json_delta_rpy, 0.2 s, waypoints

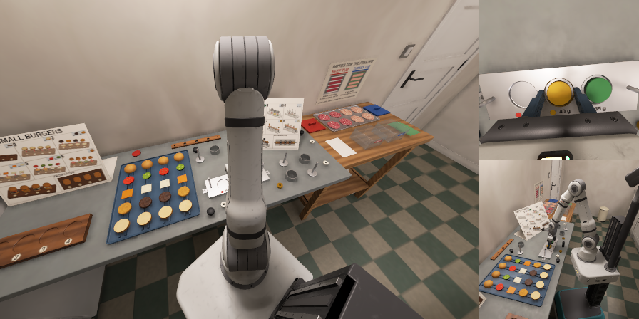R 340 -225 31, 12 -5 -99, -40 -92 0, 58. Base. Head -43 47. Camera -18 96 690, 50 -47 -73, -68 -73 0

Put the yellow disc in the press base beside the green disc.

{"arm": {"position": {"x": 1.5, "y": 0.7, "z": 5.8}}, "base": {"forward": -0.1, "left": 0.0, "turn_left": 0.0}}
